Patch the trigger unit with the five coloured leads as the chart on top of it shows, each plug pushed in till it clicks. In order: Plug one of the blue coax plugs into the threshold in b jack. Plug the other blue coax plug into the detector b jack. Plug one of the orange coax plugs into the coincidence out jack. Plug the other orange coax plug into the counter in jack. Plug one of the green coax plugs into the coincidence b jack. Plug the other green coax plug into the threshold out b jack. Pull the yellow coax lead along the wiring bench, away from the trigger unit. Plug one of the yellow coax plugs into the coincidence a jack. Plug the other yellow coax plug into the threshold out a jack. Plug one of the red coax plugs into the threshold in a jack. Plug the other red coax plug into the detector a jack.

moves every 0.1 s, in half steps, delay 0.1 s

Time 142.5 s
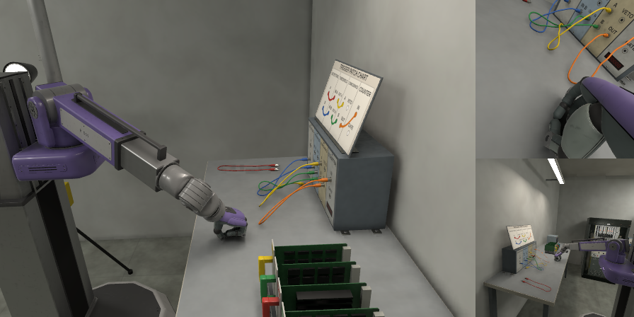C522 R490652465493599512583500555000t518540603i519556603m506536586r491531577l482532570e453595457

R500502476498492501500t500503501i501497500
R500502489t500501501i500499500
Rt500502498i501495497m500500499r500500498l501500499
Rt500506495i501491494m500498496r500499496l502499496
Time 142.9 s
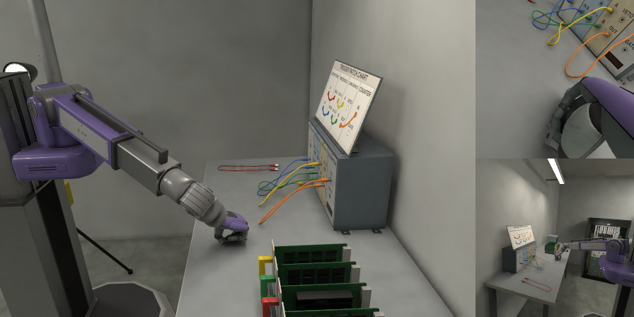C522 R490652460492599510580500559000t519543603i520554603m506536586r491531578l481532571e455596451

Rt500507495i502491494m500498496r500499496
R500498500t500505497i500495496m500499497
Rt500500499i500499498m500500499r500500499l501500500
Rt500492502i499508501m500501503r500500502l500501502
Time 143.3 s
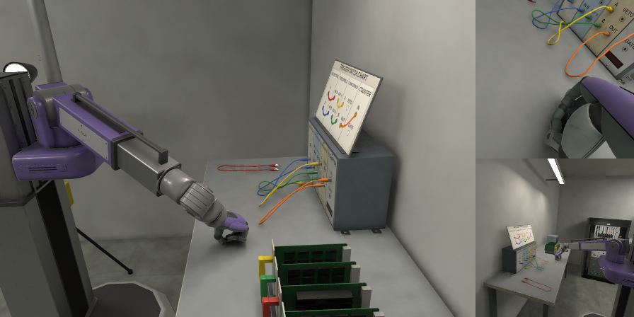C522 R490652460492599510581500559000t518542602i520552602m506535582r492530575l483531567e455596451

Rt499487502i498514503r500501503
Rm500502504l500501502
Rt499490503m500501502l500501502
Rt500493501i499504501
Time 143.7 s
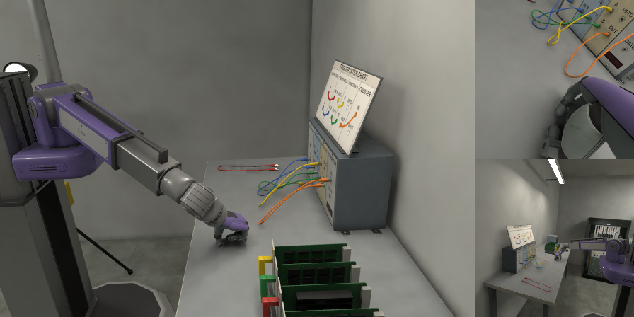C522 R490651460492599510581500559004t517532603i518564604m506536586r492531577l482532569e455595451

Ri499503501l500500502
R498500501i499503501
R498490501t501501500i500500501
R499480498t501506498i501495498m500499497r500499497l501500498
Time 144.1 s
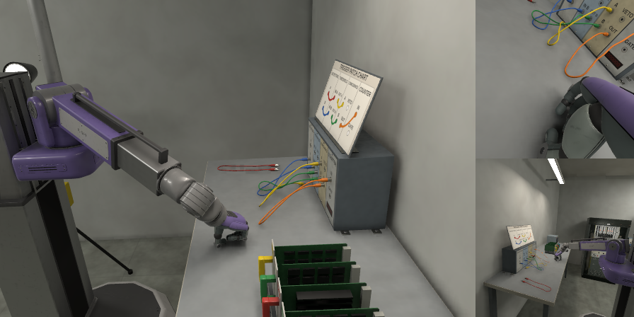C522 R490651460492599510581500559010t517527604i518566604m506536587r492531578l482532570e455595451

R503470481t501511496i502490495m500498496r500499496l502499496
R505466467t501511496i502490495m500498496r500499496
R503470472t500497502i499505503m500501503r499500502l500501502
R502476488t499493503m500501503l500501502
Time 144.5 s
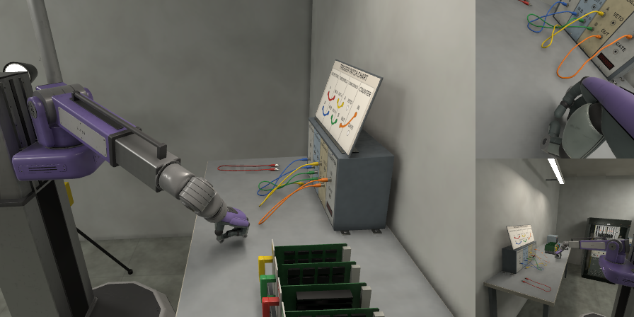C522 R491646456492599510581500559000t518537600i520557600m507534583r492531575l483531567e456591448

R500486500l500501502
Rm500501501l500501502
hold
hold
Rl500500501
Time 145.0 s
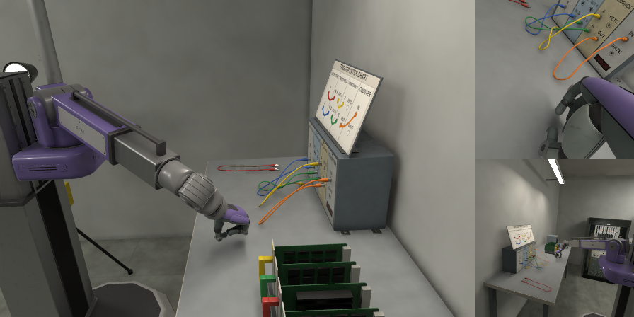C522 R491643455492599510581500559007t517530604i518566605m507536587r491531579l482533570e456588446

R501498502500502500500
R507490510498510496500
R513482520496520491500
R519472533492532486500
R527466541490544482500
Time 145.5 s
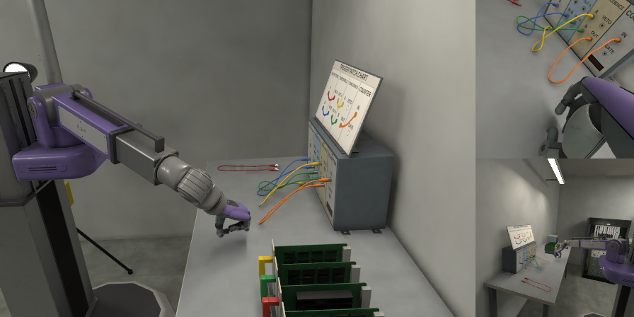C522 R493641458497600509586498551007t517530604i518566605m507536587r491531579l482532570e454587450

R532464549492550477500
R537464554493554475500
R537464556497556473500
R537464556500558474500
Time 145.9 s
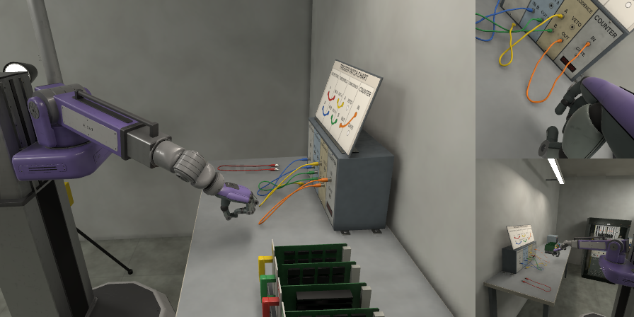C522 R501634468513599502597486518007t517530604i518566605m507536587r491531579l482532570e448583469

R539466555503558477500
R539468555507558477500
R538470551510552478500
R536470548512548482500
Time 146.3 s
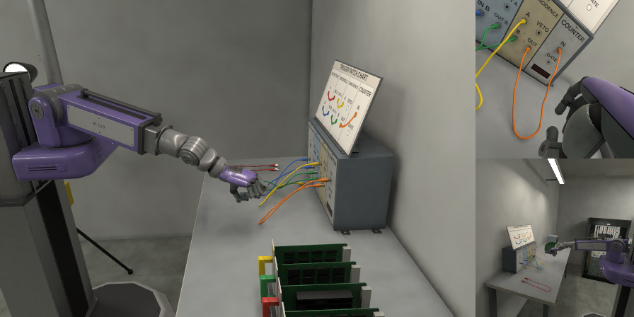C522 R509627479529596497593472477007t517530604i518566605m507536587r491531579l482532570e445582490

R535472546513544484500
R535472546515546485500
R536472548519548488500
R539468549521552489500
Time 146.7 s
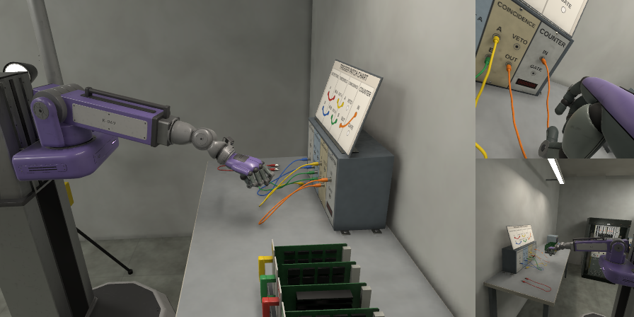C522 R517622489537593496577467446007t517530604i518566605m507536587r491531579l482532570e450580506

R541466550523554488500
R544468551524556490500
R545470553527554492500
R547476554531554495500
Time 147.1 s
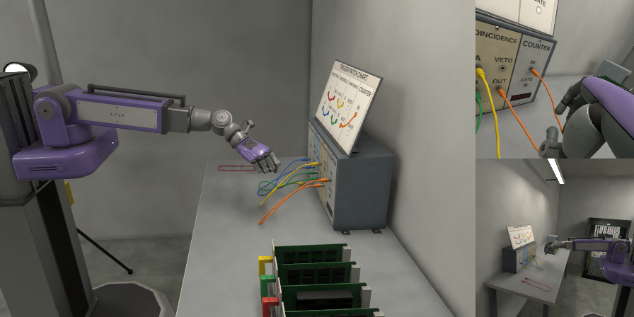C522 R526615500542591496549474417007t517530604i518566605m507536587r491531579l482532570e461576522

R549480553531554495500
R549488548528550499500
R544494540524542500500
R537498530518530501500
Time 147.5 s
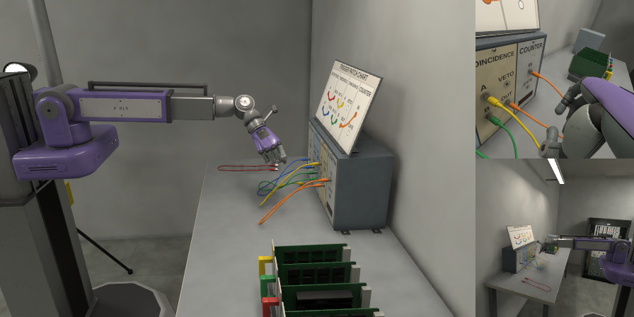C522 R536612511543590499514492401007t517530604i518566605m507536587r491531579l482532570e480569535

R527502521513520499500
R514502511506512499500
hold
hold
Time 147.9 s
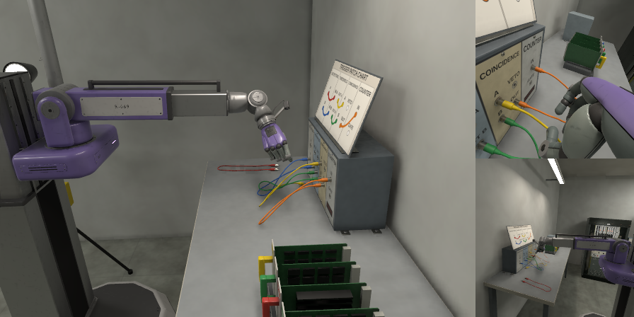C522 R541612515543590500500499400007t517530604i518566605m507536587r491531579l482532570e490567540

hold
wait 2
R498498496
hold
hold
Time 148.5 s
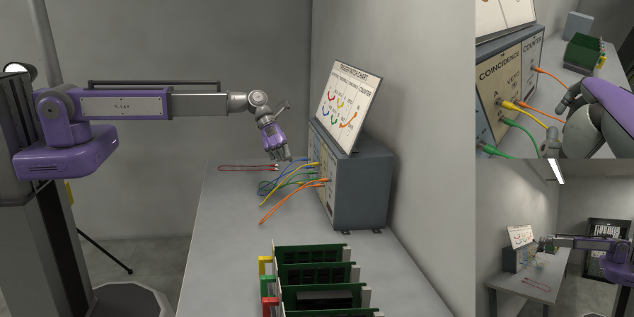C522 R541612514543590500500499400007t517530604i518566605m507536587r491531579l482532570e491567540

hold
R507512495
R515528489503500501500
R519542488
R518548490
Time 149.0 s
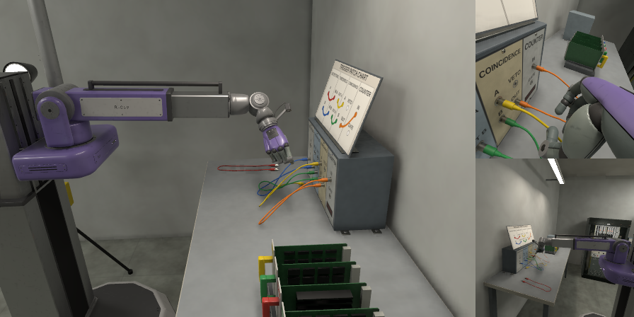C522 R542615514542591500501500400007t517530604i518566605m507536587r491531579l482532570e492570539

R513544494500498500500
R505534496
R501524497
R497516499
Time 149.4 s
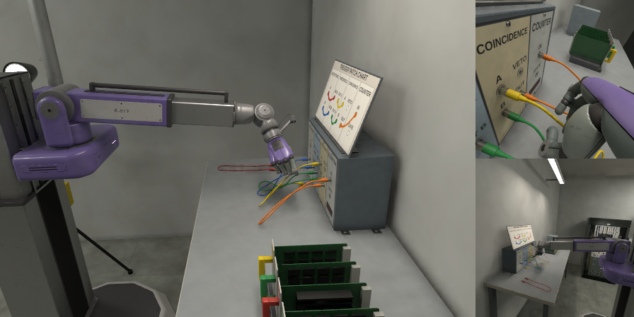C522 R545625512542591501501500400007t517530604i518566605m507536587r491531579l482532570e496577538

hold
R497500499
hold
hold
Rt500503500i500496499
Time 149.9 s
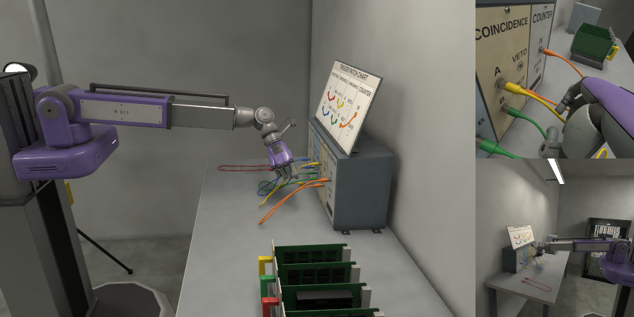C522 R545627512542591501501500400007t517530604i518566605m507536587r491531579l482532570e496579538

R499498498499502498500t500505500i500495499
Ri501495499
R499500498i501495499
Ri501495499
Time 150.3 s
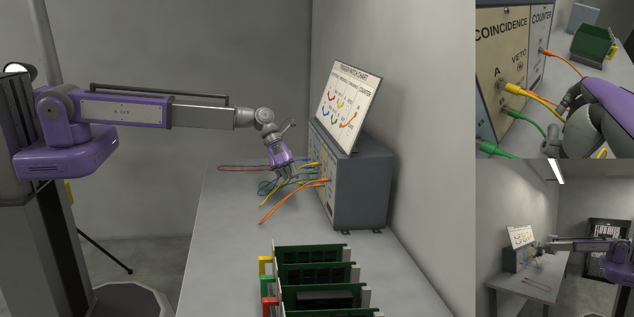C522 R546627512543590500500500400000t517534604i519561604m507536587r491531579l482532570e496580538

R499500498t500501500i500495499
Rt500503500i500495499
R497500499t500504500i501495499
Rt500504500i501495498
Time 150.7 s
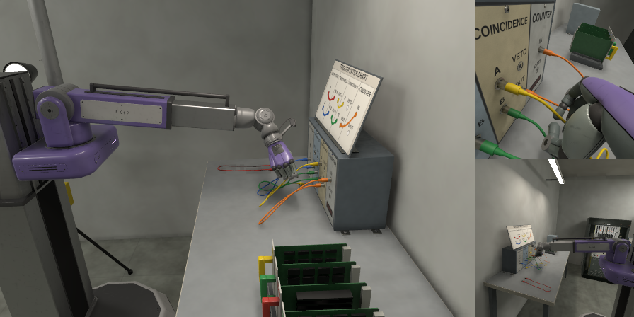C522 R546628512543590500500500400000t517536604i519555603m507536587r491531579l482532570e496580538

Rt500504500i501495498
R500498500t500503500
Rt500503500
Rt500504499
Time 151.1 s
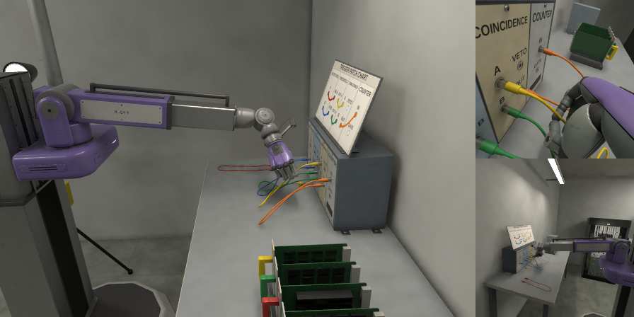C522 R546628512543590500500500400000t517540605i520551602m507536587r491531579l482532570e496580538

Rt500504499
R495498498
R488498497
R476498495
R460498493
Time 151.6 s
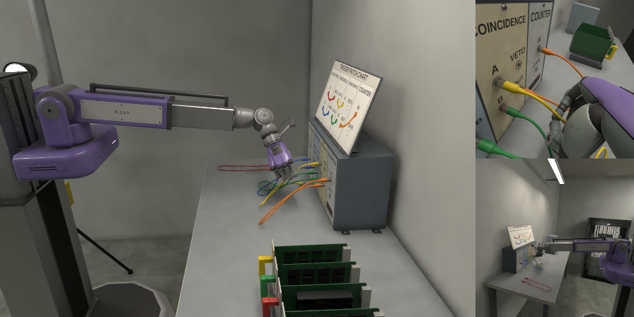C522 R544628512543590500500500400000t517541605i520551603m507536587r491531579l482532570e495580538

R443498490
R430500485t501501499
R421500478t501503497i501496497m500499499r500500498l501500500
R418502472t502508494i502492494m500498496r501499496l501499496
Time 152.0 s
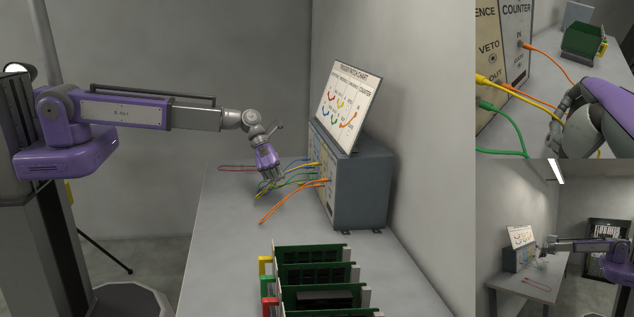C522 R533628510543590500501500400000t517540605i520551603m507536587r491531579l482532570e485580536

R416506467t502512491i502489491l502499496
R421510465i502490492m500498496r500499496l502499496
R424514461m500498496r500499496l502500496
R425518454m500498496r500499496l501499496
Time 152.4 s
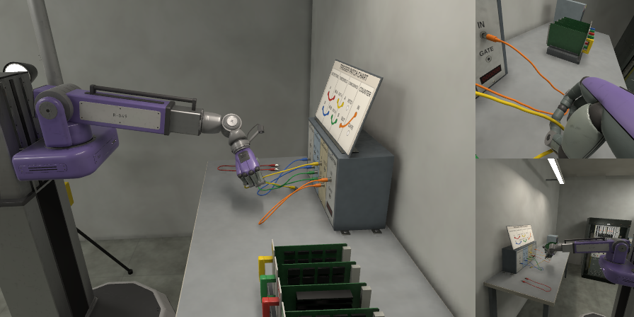C522 R514630502543590500501500400000t517541604i520550601m507534581r492530574l484531565e464581529

R431522452m500499496r500499496l501499496
R435526446m500499496r500499496l500499496
R442530442m500499496r500499496
R451534438m500499496r500499496l500500498
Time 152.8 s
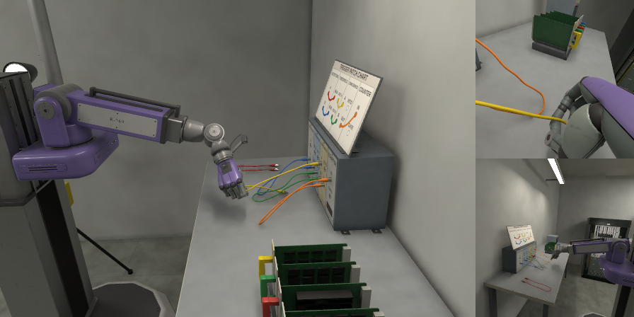C522 R502635492543590500501500400000t517541603i520550601m507532577r492529570l484530560e455584523

R459538435m500499496r500499496l500501498
R463540431m500500497r500500496
R467540429m500500497
R472536425m500501498
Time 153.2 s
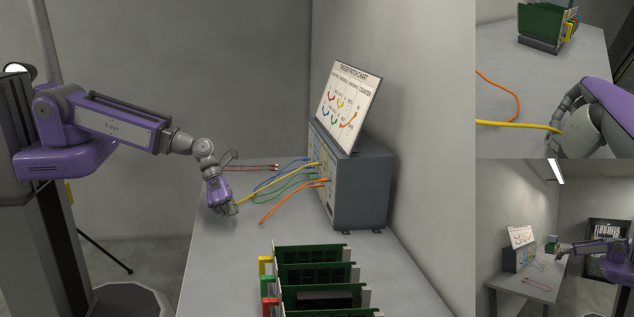C522 R495643479543590500500500400000t518541603i520550601m507532573r492528566l483531557e447590513

R478530425m500501498r500501498
R486520432
R491512445r500501498
R495506459r500500498
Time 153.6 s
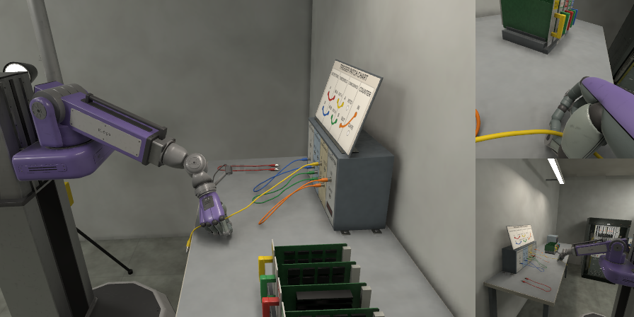C522 R491649464543590501501500400000t518541603i520550601m507533570r492529565l483531557e444596501

R498502470
R499500483
hold
hold
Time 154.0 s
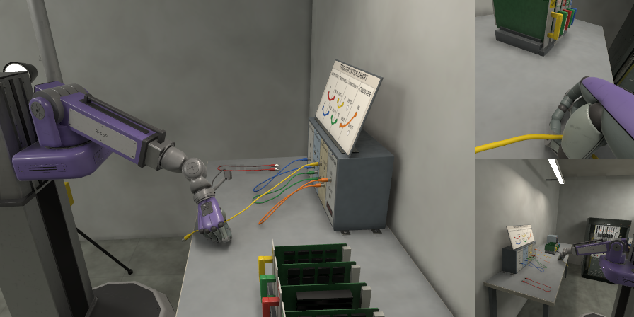C522 R491649459543590500500500400000t518541603i520550601m507533570r492529564l483531557e444596495

hold
hold
hold
R499500503
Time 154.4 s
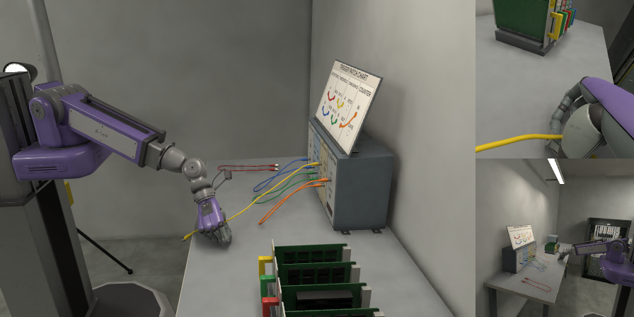C522 R491649459543590500500500400000t518541603i520550601m507533570r492529564l483531557e444597495

hold
hold
hold
hold
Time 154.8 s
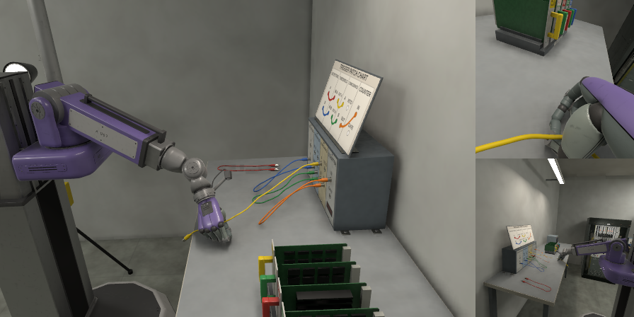C522 R491650460543590500500500400000t518541603i520550601m507533570r492529564l483531557e444597496

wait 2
R509498492
R518498481
R529500472
R537500464
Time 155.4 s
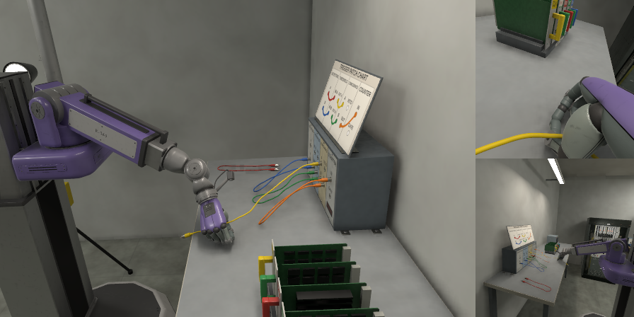C522 R493650457543591500500500400000t518541603i520550601m507533570r492529564l483531557e446597494

R543500457
R547498453
R549500452
R549500452
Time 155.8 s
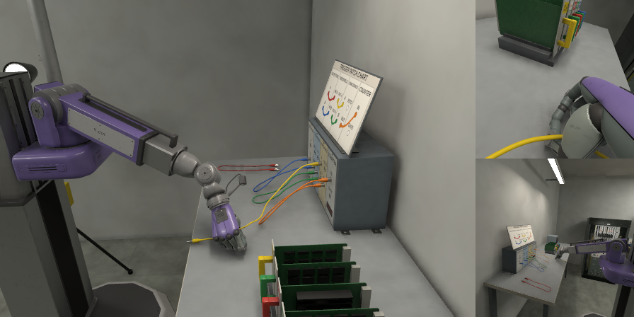C522 R502650449542591500501500400000t518541603i520550601m507533570r492529564l483531557e455598487

R544500457
R538498462
R527498473
R520498480
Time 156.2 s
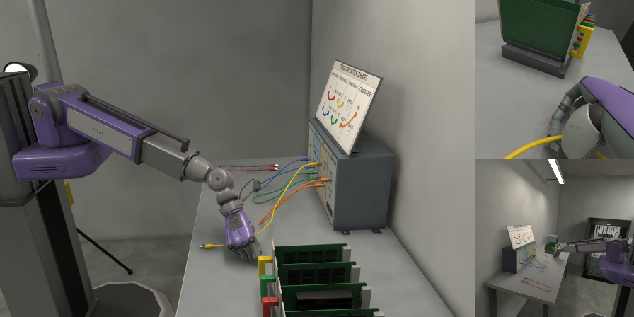C522 R512650440542591500500500400000t518541603i520550601m507533570r492529564l483531557e464598479

R509498490
hold
hold
hold
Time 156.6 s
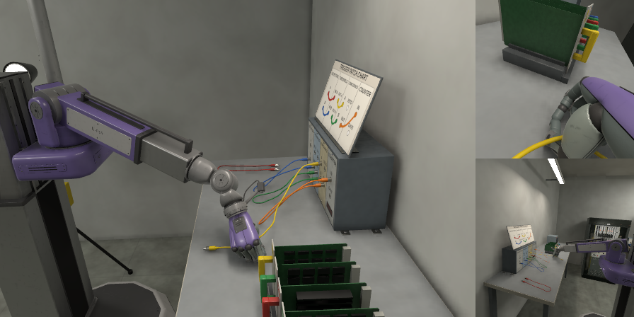C522 R513650438543590500500500400000t518541603i520550601m507533570r492529564l483531557e467598476

hold
hold
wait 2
Rt501507496i501495496m500500502r499500501l500500502
R500496500t499494502i498511502m500502505r499501506l500500506
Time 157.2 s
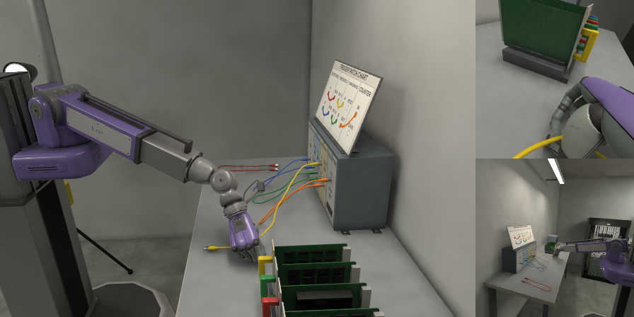C522 R513650438543590500500500400000t518541603i520550601m507533570r492529564l483531557e467599476

Rt498482504i496525504m499503513l500501511
R498496501t498479504i496524504m499503511r500502510l500501507
R498496501t499484502i498518501m500500508r500502507
Rt500491501i499508500m500501505r500501503l500501502
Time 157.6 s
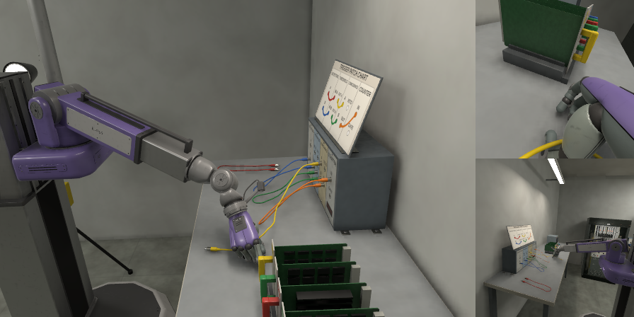C522 R513649438543590500500500400016t516523607i517573605m506535582r492530574l482531565e467598476

R499496498t500496499m500501503r500501502l500501505
R499496498t500498499m500501502
R498494501
hold
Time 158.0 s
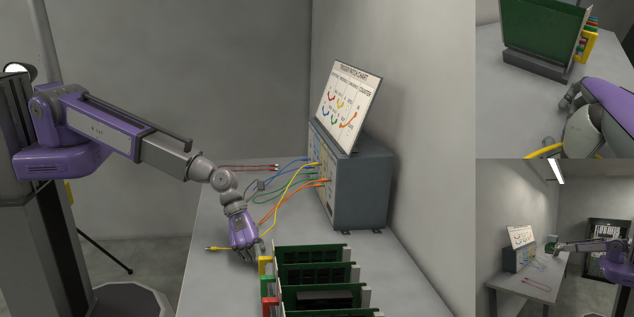C522 R514649438543590500500500400025t516517607i516579605m506536586r492532578l482532569e467598476

R498494501
R499488498l500500501
R500478500
R499466503
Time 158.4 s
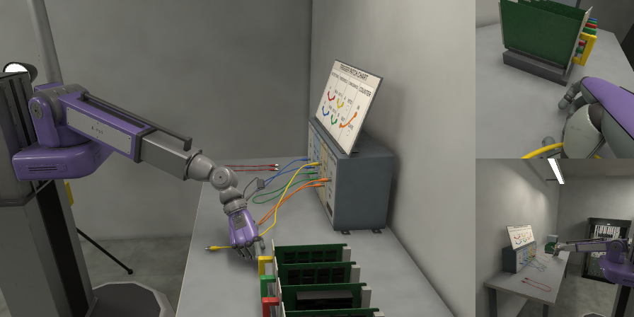C522 R513647438543590500500500400025t516517607i516579605m506536586r492532578l482532570e467597476

R499458507
R499456507
R499462507
R500478504
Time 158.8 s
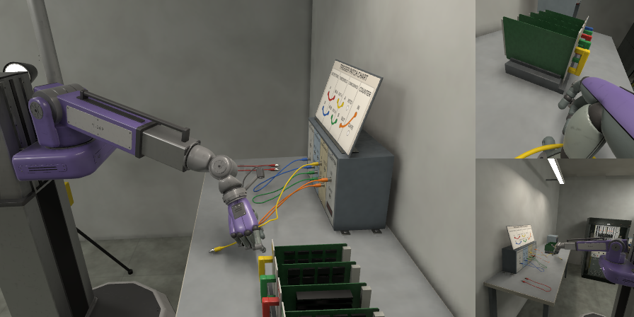C522 R513639439543590500500500400025t516517607i516579605m506536586r492532578l482532570e467590477

hold
hold
hold
Rt494493505
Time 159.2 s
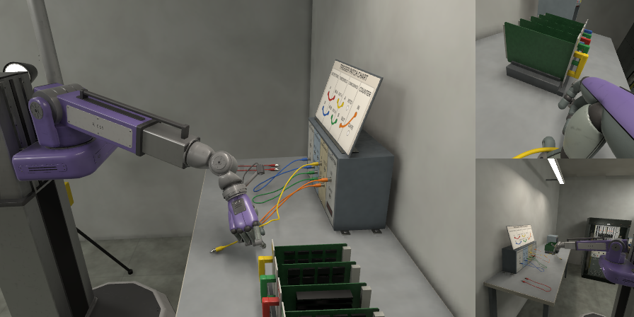C522 R514638440543590500500500400025t516517607i516579605m506536586r492532578l482532570e466588478

hold
Rt495492504
Rt496491503
Rt496492503
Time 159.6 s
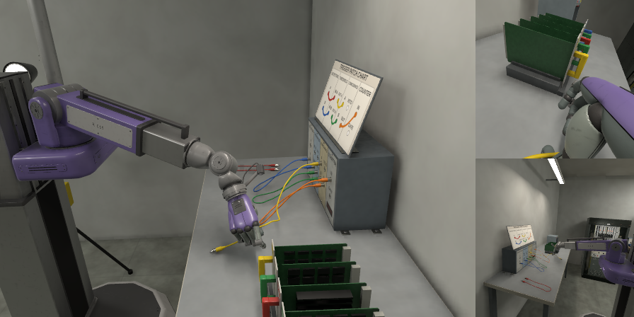C522 R514638440543590500500500400033t510509612i516579605m506536586r492532578l482532570e466588478

hold
Rt497496502
Rt498497502
Rt498497502
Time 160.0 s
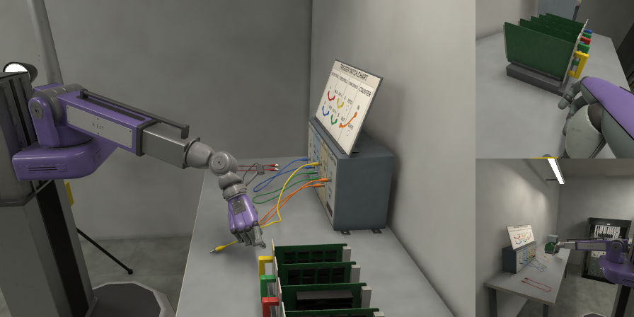C522 R514638440543590500500500400041t506501615i516579605m506536586r492532578l482532570e466588478

Rt498497502
Rt498497502
Rt498496502
Rt498496501
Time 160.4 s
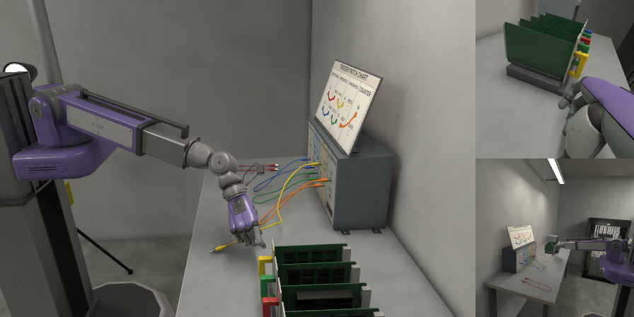C522 R514638440543590500500500400045t503497618i516579605m506536586r492532578l482532570e466588478

Rt498496501
Rt498495500
Rt498495500
Rt498497500
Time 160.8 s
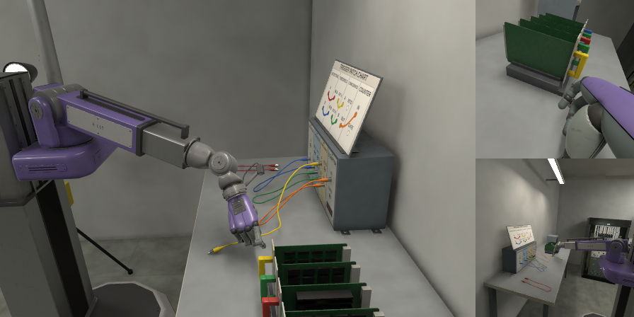C522 R514638440543590500500500400051t501491619i516579605m506536586r492532578l482532570e466588478

R499488503
R498474505t498500500
R497460508
R498448512t498500500
